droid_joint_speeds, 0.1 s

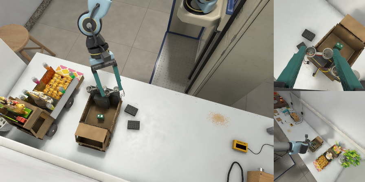R joints 54 36 24 99 -146 -40 -102, 716 -366 191, 48 37 -80, 65 -76 4, 58. Torso joints 629. Camera 965 -191 816, -40 -12 -91, -30 95 1

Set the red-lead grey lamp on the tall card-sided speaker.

[0.00, 0.00, 0.01, 0.03, 0.01, 0.03, -0.01, 0.35, 0.000]
